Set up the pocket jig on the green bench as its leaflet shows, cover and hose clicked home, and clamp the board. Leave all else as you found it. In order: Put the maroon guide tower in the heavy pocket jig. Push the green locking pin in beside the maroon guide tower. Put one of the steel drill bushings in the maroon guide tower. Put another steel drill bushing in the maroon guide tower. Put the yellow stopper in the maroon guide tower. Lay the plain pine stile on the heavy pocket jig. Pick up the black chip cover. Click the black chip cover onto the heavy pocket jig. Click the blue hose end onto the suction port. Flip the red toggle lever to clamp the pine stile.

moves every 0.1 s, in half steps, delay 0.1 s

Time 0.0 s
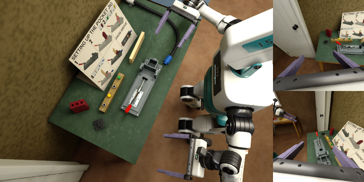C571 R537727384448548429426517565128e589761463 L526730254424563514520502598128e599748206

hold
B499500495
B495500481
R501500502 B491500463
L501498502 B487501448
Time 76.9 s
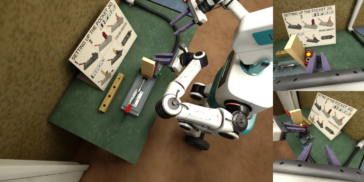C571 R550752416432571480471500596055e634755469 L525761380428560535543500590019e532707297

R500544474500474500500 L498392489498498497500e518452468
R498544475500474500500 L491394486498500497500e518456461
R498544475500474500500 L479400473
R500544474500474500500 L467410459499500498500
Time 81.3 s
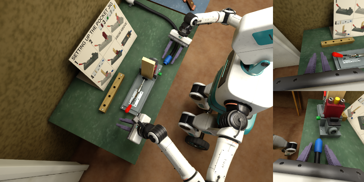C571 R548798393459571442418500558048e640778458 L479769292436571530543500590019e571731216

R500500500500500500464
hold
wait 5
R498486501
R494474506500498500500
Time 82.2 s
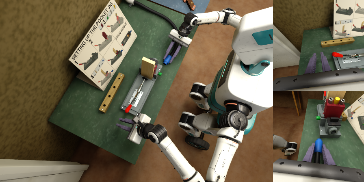C571 R548798393459571442418500558032e640778458 L479769292436571530543500590019e571731216

R474466519500490500500
R452466533500482500500
R441472534500478500500
R444480528501480502500
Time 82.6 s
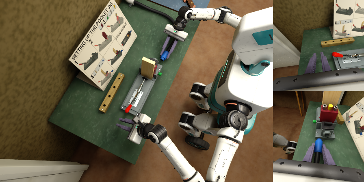C571 R541791398465570439414501550032e632775458 L479769292436571530543500590019e571731216

R458488512503486501500
R474496500503492501500
R486500492
R492500491
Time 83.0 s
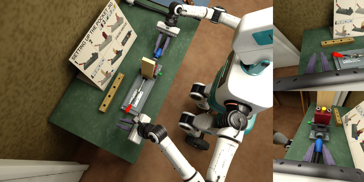C571 R533788399469571436410501544032e621771456 L479769292436571530543500590019e571731216

R496500493
hold
hold
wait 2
R499502498503496501500
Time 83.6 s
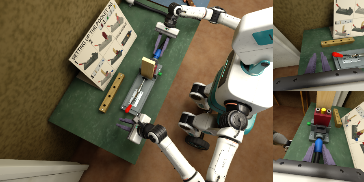C571 R532788398469571436410500544032e620771455 L479769292436571530543500590019e571731216

R497504495504494502500
R496502493
R494500490
R492500484
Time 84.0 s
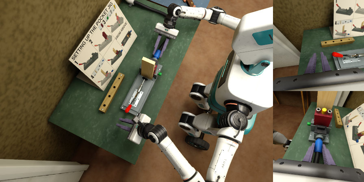C571 R531789397470571437410499543032e619771454 L479769292436571530543500590019e571731216

R491500478
R489502474500496500500
R489500471498496501500
R487500464496496505500
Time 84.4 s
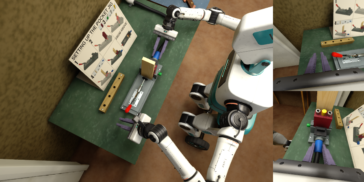C571 R530789394470572437409500542032e616771453 L479769293436571530543500590019e571731216

R485502457 L497504495
R485500457
R484500456
L497504495
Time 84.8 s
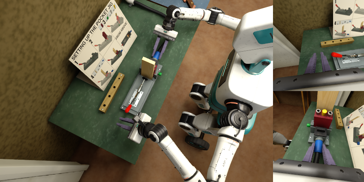C571 R530789394470572438409499542032e616770453 L479769293436571530543500590019e571731217

hold
R484500460
R489500471493498504500
R493500485495498503500
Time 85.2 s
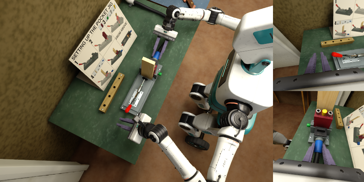C571 R530789394471573438409499542032e615770453 L479769292436571530543500590019e572732216

R498500497497498502500 L497504499
R500500504e506508499
R501500506
R503500508498500501500 L500500504
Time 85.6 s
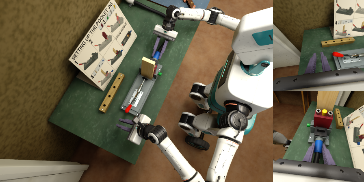C571 R530789394471572438409499542032e616771453 L479769292436571530543500590019e572732216

hold
hold
R503500508498500501513
hold
R503502508 L501500497
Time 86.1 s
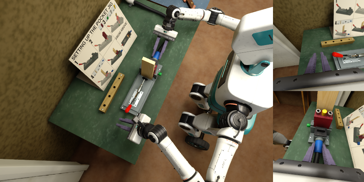C571 R530789394471572437409499542032e616771453 L479769292436571530543500590019e571731216

hold
hold
hold
hold
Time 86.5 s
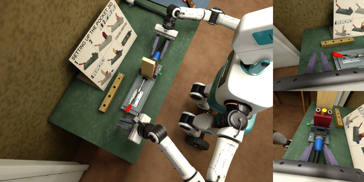C571 R530789395470572437409499542045e617771453 L479769292436571531543500590019e571732216

hold
R502490503 L504512507500504500481
R503476508 L509528514500508500500
R505458516 L512540519500512500500
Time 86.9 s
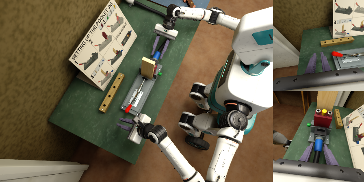C571 R530787396470572437409499542045e617771453 L479771293437571532545500589019e572732216

R509446518 L515544524500516500500
R508442516 L515546531500518500500
R504450507 L513542536500518500500
R500464500 L509536541500516500500
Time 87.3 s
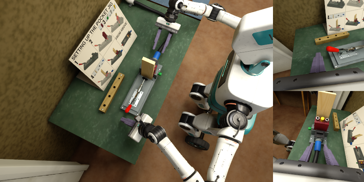C571 R532776399470572437409499542045e616766456 L482781299441571539555500584000e572732216

R498478497 L507530545500512500500
L506522539500506500500
R499498498 L502514529
L501506516
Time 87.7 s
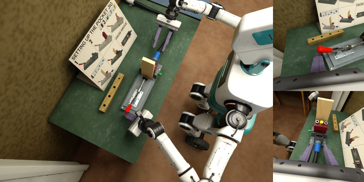C571 R532772398470572437409499542045e614763456 L484786308444571543561500579000e567732219

hold
hold
L501482502
L503464505
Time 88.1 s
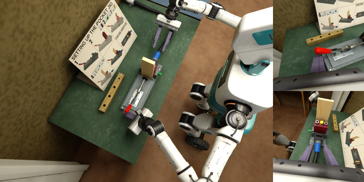C571 R532772398470572437409499542045e614763456 L484787309444571543561500579000e565732220

L508448516
L514438529
Re500500500 L517434542e476482515
L520442551
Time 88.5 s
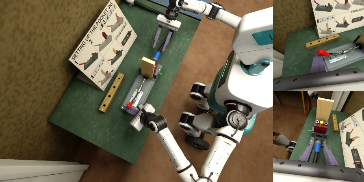C571 R532772398470572437409499542045e614763456 L486776313444571543561500579000e564731220

L523454559
L526468564
L523480559
L522492550
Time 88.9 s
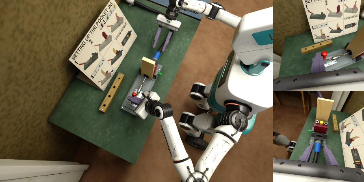C571 R532772398470572437409499542045e614763456 L491768324444571543561500580000e557727226

L519500538
L515502528
L509502514
L506502510
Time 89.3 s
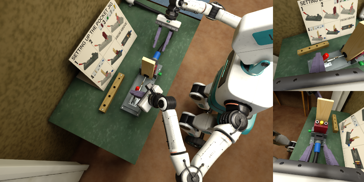C571 R532772398470572437409499542045e614763456 L494767331443571542560501580000e551725231

hold
hold
L500498496
L494492480
L488474451
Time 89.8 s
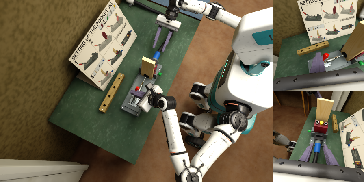C571 R532772398470572437409499542045e614763456 L494767331443571542560501580000e551726231

L486456429500500500540
L494444423500500500540
L502434428500500500540
L506436442500500500540
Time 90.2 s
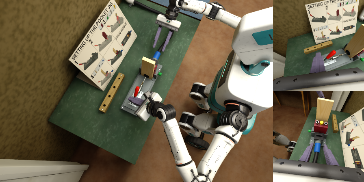C571 R532772398470572437409499542045e614763456 L492758318444571543561500579000e561727223

L507446455500500500540
L507462470500500500540
L507478484500500500522
L503490493
